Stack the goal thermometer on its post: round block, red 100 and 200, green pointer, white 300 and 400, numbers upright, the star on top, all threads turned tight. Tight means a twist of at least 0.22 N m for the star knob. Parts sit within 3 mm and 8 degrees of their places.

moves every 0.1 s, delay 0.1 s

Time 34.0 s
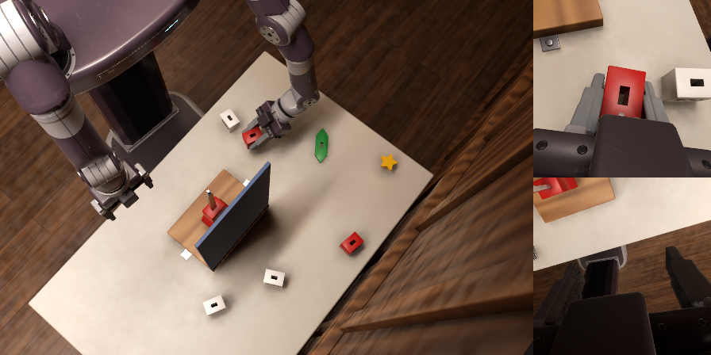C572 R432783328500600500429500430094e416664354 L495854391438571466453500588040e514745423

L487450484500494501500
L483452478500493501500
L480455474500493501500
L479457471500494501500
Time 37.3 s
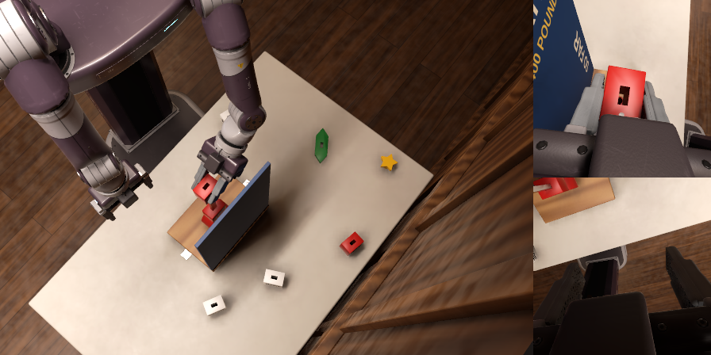C572 R432783328500600500429500430094e416664354 L471794334458571443422503562040e483696401

hold
L499501501
L499503501
L499507502
L499511502
L499513502
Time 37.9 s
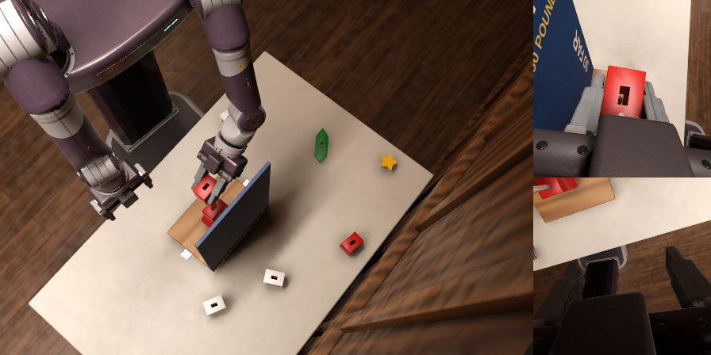C572 R432783328500600500429500430094e416664354 L471796335458570443422503562040e483698400

L498510502
hold
hold
L498502503
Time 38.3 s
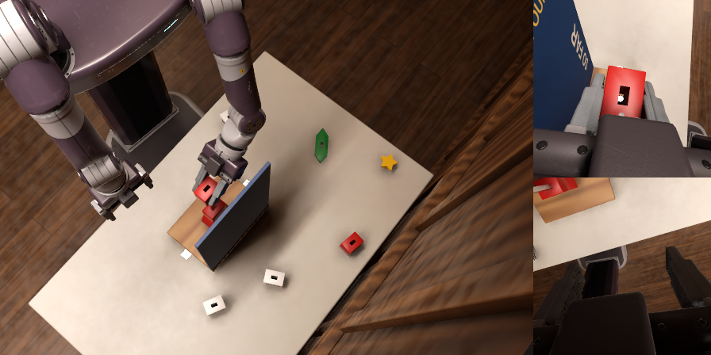C572 R432783328500600500429500430094e416664354 L471799334458570443422503562040e483700400

hold
L499507502
L499515502501501501500
L499523502502501502500
L499529502
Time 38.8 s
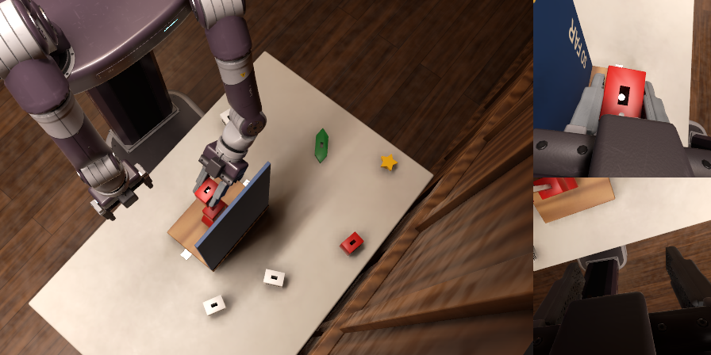C572 R432783328500600500429500430094e416664354 L471804334456571444422501563040e484704398

L499535502
L499540502
L499541502500500500500
L499540502
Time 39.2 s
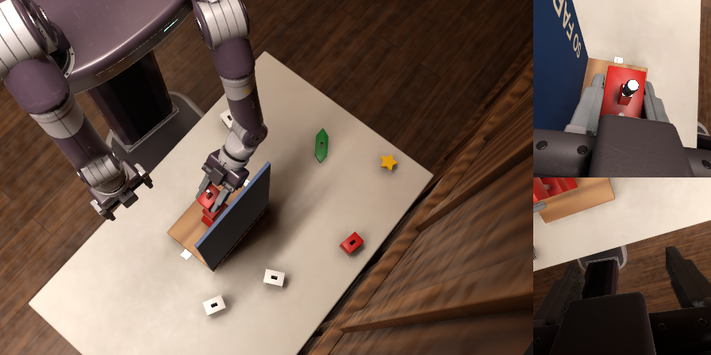C572 R432783328500600500429500430094e416664354 L471819334456571445422500563040e485718396

L499534502
L499526502
L499518502500500500500
L499512502
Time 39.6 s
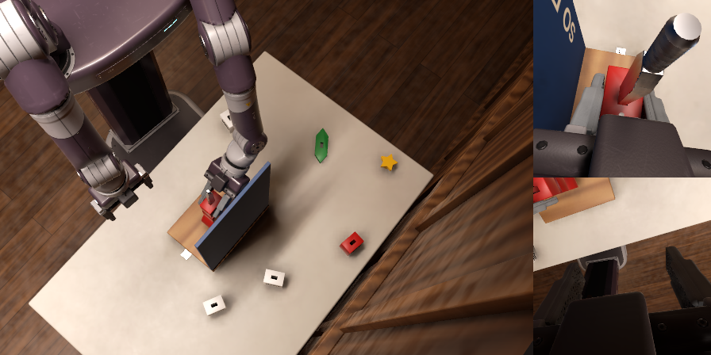C572 R432783328500600500429500430094e416664354 L471830334456570444422500562040e486729395

L499508502500500500515
hold
hold
hold
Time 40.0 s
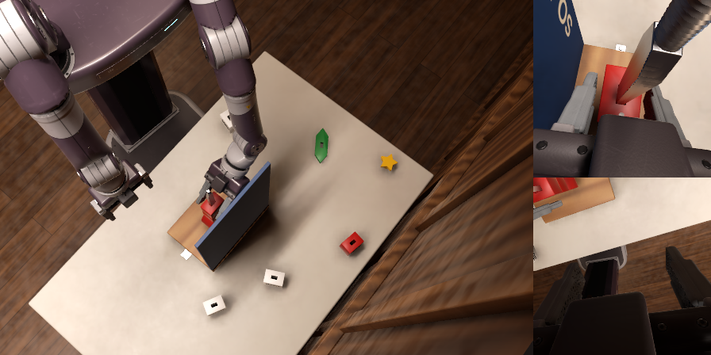C572 R432783328500600500429500430094e416664354 L471832335456570444422500562055e486731395

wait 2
L505492507
L511483514
L518474522501498500500
L523471528501496500500
